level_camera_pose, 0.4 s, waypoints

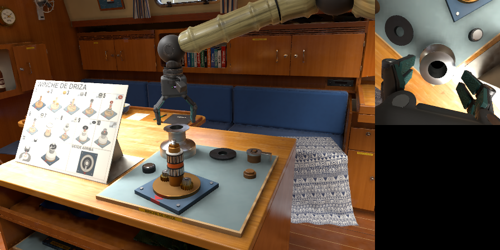R -53 305 966, 0 100 -1, -100 0 -8, 100. Base. Camera 435, -2 32 95, 100 5 0
R487576491500600499400500492100 B500500500

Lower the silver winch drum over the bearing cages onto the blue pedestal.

R487585491500600499400500492101
